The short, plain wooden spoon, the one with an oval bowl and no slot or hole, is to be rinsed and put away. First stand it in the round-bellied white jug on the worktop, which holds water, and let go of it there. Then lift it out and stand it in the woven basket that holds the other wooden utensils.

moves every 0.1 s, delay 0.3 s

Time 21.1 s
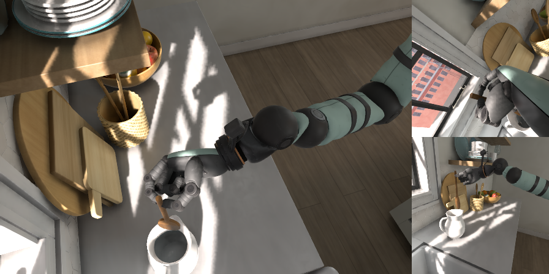C557 R483616297449518416422531554000t514536607i521554610m505545562r488542556l472540551e602631361

R526499545499506506500
R523499546499507506500
R518500547500508507500
R514501548500508507500
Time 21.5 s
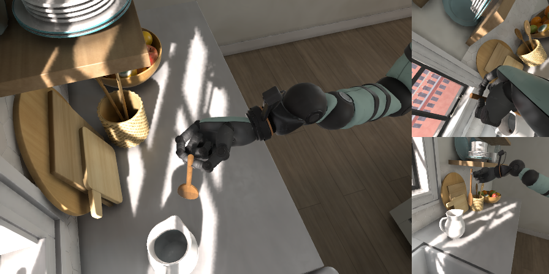C557 R497614318440513421425524561000t514536607i521554610m505545562r488542556l472540551e619636371

R508502549500508508500t505515493i499482486r500501500
R502503550499508508500
R494504549499509508500
R487505547500509508500
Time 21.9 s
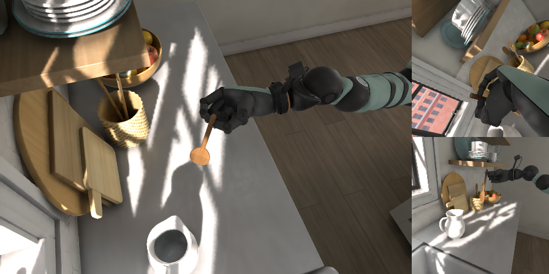C557 R503614340430506429430516570000t514536607i521553610m505545562r488542556l472540551e634636378

R480505543500508508500
R475506539500508507500
R474506533500508506500
R477505526500506505500
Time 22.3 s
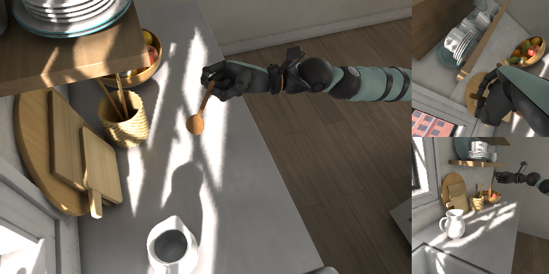C557 R499616359422498437437510577000t515536608i521553610m505545562r488543556l472540551e635636376

R484504517500504504500
R493502507
hold
R500500500
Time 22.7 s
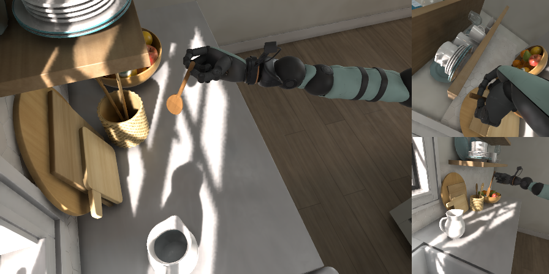C557 R488618373417490445445504583000t515536608i521553610m505545562r488543556l472540551e627636375

hold
R496501501
R488502505
R478503509
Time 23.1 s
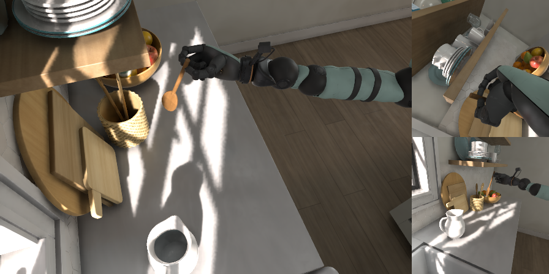C557 R487618374417489446445504584000t515536608i521553610m505545562r488543556l472540551e626636375

R470506512
R466507514
R463507515
R462508515
